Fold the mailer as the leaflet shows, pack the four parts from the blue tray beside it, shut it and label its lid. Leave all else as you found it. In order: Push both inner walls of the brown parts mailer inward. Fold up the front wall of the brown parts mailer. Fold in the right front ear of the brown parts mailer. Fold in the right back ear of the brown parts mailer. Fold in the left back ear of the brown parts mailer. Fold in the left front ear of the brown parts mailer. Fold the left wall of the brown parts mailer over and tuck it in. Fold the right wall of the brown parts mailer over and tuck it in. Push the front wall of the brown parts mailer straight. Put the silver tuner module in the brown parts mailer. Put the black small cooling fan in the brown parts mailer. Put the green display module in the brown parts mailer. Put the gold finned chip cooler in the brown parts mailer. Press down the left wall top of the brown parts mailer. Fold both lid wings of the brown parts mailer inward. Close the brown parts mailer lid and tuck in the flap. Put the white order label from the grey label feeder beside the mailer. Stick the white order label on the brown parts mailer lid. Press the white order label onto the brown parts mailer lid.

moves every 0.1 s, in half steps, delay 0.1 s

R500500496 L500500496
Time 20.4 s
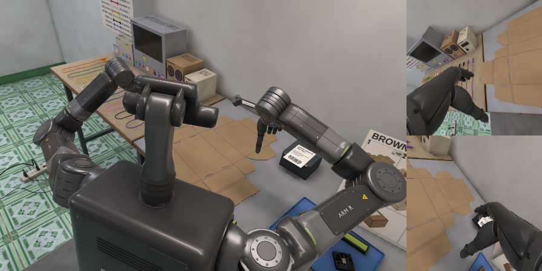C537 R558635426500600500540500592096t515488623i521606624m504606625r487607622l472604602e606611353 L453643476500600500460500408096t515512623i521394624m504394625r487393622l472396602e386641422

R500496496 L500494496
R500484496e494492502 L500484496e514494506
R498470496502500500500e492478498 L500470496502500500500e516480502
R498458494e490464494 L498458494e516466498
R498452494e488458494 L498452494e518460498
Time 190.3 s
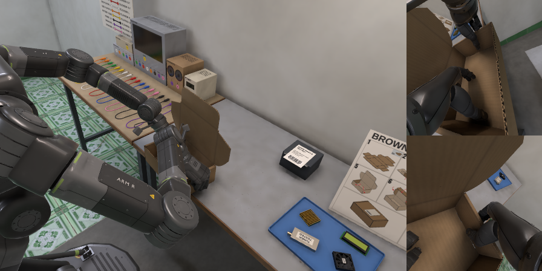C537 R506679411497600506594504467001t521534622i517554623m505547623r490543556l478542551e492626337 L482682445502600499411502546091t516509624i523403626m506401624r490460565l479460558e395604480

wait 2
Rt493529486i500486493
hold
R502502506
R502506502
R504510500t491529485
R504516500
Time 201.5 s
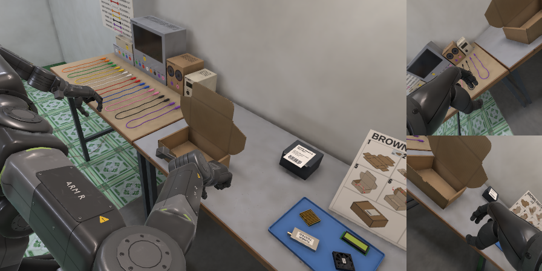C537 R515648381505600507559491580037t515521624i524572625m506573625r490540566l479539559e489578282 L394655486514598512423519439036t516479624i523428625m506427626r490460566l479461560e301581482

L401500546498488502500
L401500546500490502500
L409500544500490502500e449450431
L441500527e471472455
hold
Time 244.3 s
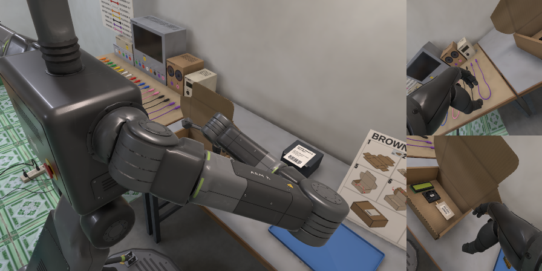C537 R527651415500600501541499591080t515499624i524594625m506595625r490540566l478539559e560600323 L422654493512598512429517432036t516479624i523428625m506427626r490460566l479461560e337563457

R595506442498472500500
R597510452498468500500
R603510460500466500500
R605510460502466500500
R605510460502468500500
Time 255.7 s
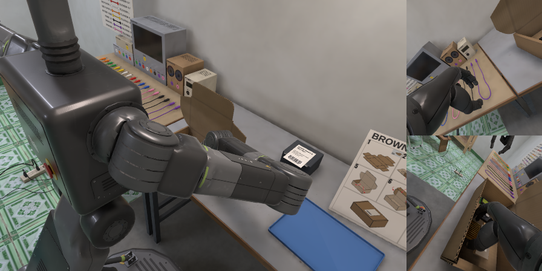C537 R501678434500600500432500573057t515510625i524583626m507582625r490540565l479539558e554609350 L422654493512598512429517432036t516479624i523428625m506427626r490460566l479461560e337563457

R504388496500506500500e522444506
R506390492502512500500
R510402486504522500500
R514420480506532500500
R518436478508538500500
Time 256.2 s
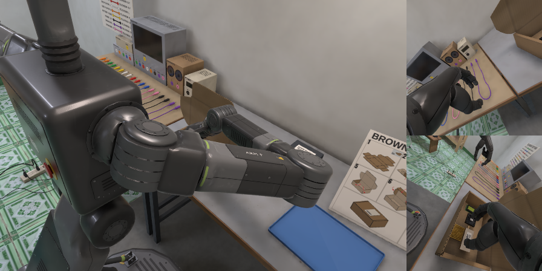C537 R503654433500600502440498580057t515511625i524583626m507582625r490540566l479539559e559599346 L422654493512598512429517432036t516479624i523428625m506427626r490460566l479461560e337563457

R518450480508538502500
R518460480508538502500
R518462480508538500500
R518462480508538500500
R518462480506538500500
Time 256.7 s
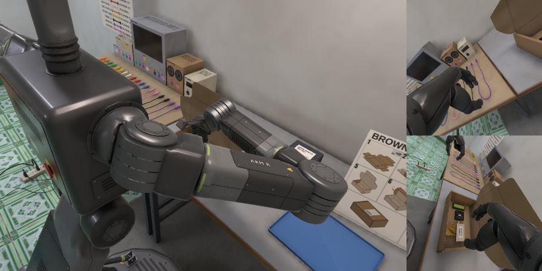C537 R507642428502600510471491595057t515511625i524583626m507582625r490540566l479539559e561597336 L422654493512598512429517432036t516479624i523428625m506427626r490460566l479461560e337563457

R522462480508538502500
R524460480508538500500
R528462481508538500500e502492502
R528460483506538500500
R532460483506538500500
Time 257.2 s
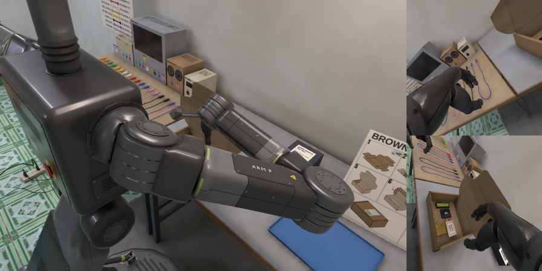C537 R514632424505599515505485599057t515511625i524583626m507582625r490540566l479539559e561597330 L422654493512598512429517432036t516479624i523428625m506427626r490460566l479461560e337563457

R534460483508538500500
R538460483508538500500
R540458485508538500500
R542458485508538500500
R542460485506538500500
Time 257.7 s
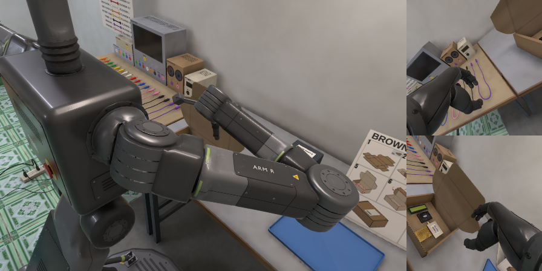C537 R523621421511598519537478590057t515511625i524583626m507582625r490540566l479539559e562594329 L422654493512598512429517432036t516479624i523428625m506427626r490460566l479461560e337563457

R542458485506538500500
R538460487506536500500
R524474490506524500500
hold
hold
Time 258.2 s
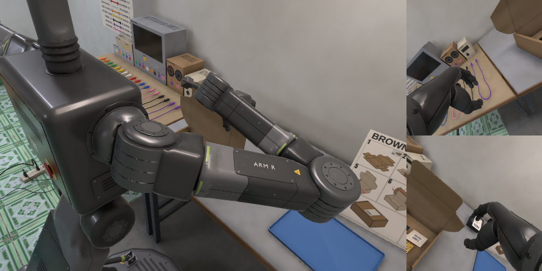C537 R532613419516597521560474575057t515511625i524583626m507582625r490540566l479539559e562591332 L422654493512598512429517432036t516479624i523428625m506427626r490460566l479461560e337563457

hold
hold
hold
R500502498e500494518
hold
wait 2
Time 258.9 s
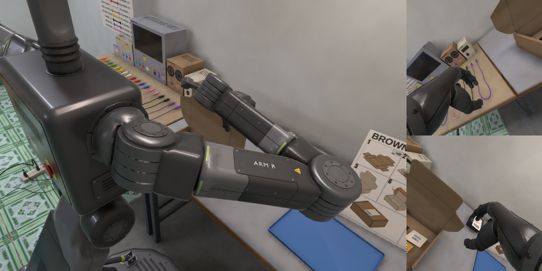C537 R532613419516597521560474575057t515511625i524583626m507582625r490540566l479539559e563590332 L422654493512598512429517432036t516479624i523428625m506427626r490460566l479461560e337563457

B497502500
B486508499
B472517498
B460524497
R484494492500500498500 B454529497
B454529496
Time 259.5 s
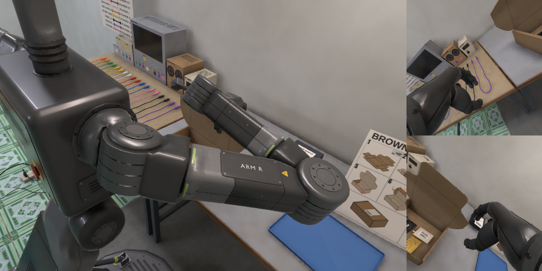C537 R522613416516597521561474575057t515511625i524583626m507582625r490540566l479539559e552590329 L413654491512599512428517432036t516479624i523428625m506427626r490460566l479461560e326563454

B460525497
B471517497
B487508499
hold
hold
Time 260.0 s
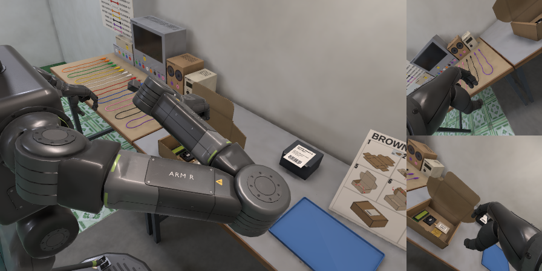C537 R500612411517596520561474574057t515511625i524583626m507582625r490540566l479539559e531590322 L392654486513598512428518433036t516479624i523428625m506427626r490460566l479461560e308564452

R502500500
hold
hold
hold
hold
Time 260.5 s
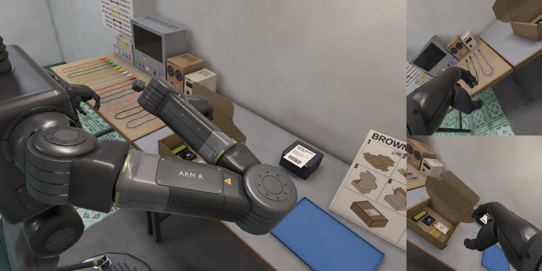C537 R502613411517597520561474574057t515511625i524583626m507582625r490540566l479539559e532590324 L393654486513598512428517433036t516479624i523428625m506427626r490460566l479461560e307563451

hold
hold
hold
R513486528502504498500t500504500i500495500m499495500 L536498487498514504500t500499500i500499500m500501500
R527472561502508498500t500510500i500489500m499489500 L574496476498528510500t500493499i500502500m500504499r500500499l500500499
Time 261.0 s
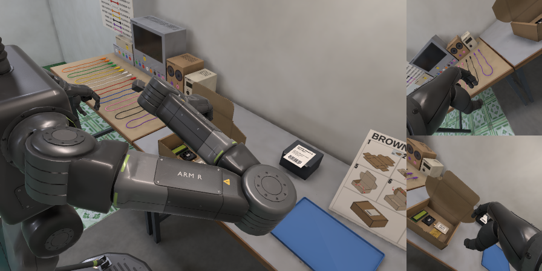C537 R502613411516597520562474574057t515511625i524583626m507582625r490540566l479539559e532590324 L393654486512599512428517433036t516479624i523428625m506427626r490460566l479461560e308563451

R538466581504510498500t500503500i500496500m500496500 L597498472496536512500t499498500i500501500m500502500r499500500l501500500
R540468581504510498500t500511498i499495499m500495498r500500499l500501499 L599498472496538512500t500495499i500502500m500503499l500500499
R538468577504510496500t500501500i500497500m500497500r499500500l500500501e494480574 L595496470498538512500t501488497i500506499m500506498r500500498l500499498
R536466575504510496500t500504500i500496500l500500501 L593494468498536512500t500499500i501500500m500501500r501500500l500499500
R536472577506508496500t500508499i500496500m500496500r500500499l501500500 L593494468496536512500t499505501i500500501m500498501r500500501l500500501
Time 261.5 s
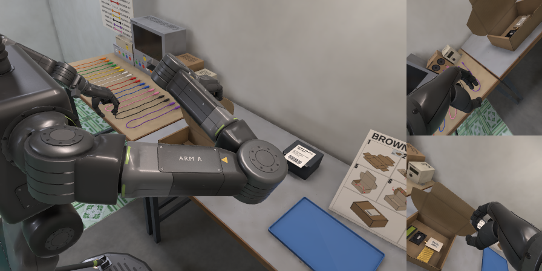C537 R511606431520596520567472569037t515521624i524573625m506573624r490540566l479539559e531587340 L415654481505600506410508456025t516472623i523430625m506432624r490460565l479461559e319574466

R536484581506506496500t502525493i499488497m500489496r500500497l500500498 L593496470496536512500t499508502i500498501
R538498583t500502500i500498500m500498500r501500500l500501500 L595498470496538512500
R534512577504500496500t499492502i500503501m500503502r500500501l500500501 L595498470498536510500e597550542
R523526556504500496500t499486503m500506502 L595496468498536510500e605538538
R515538534504500496500 L595494468498536512500
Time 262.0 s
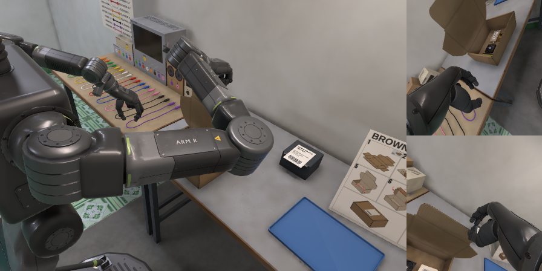C537 R520603452523595522569468565025t515529623i524568625m506568625r490540565l479539559e527585354 L439654474496600503401496487031t515476624i524430626m506430625r490460566l478461560e340590478

R506540514 L593496468496536512500
R502540504e492514512 L593500468496534510500
R500536498 L581514470498526508500
R500532496 L567528473500516504500
R500520494 L544538479
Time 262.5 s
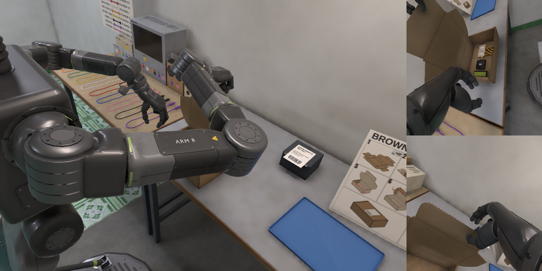C537 R522613458525594523568466565034t515522624i524571626m506571625r490540566l479539560e525589356 L463654467487599502402487517031t515476624i524430626m506430625r490460566l478461560e369598484

R498508496 L526538485
L508534492
L502528494500500500500
L500516496
hold
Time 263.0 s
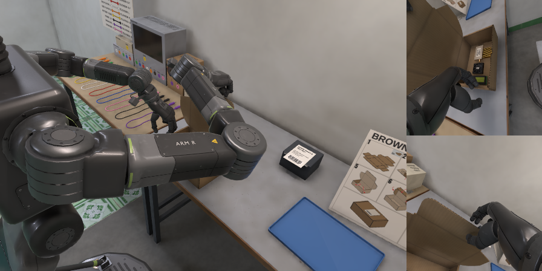C537 R522615458525594523568466565034t515522624i524571626m506571625r490540566l479539560e525591356 L470662464487599503403487520030t515476624i523432625m506430625r490460566l478461560e377603483

Li501496501
hold
Li501495501
Li501494501
R500498496 Li501493502
hold
Li501492502
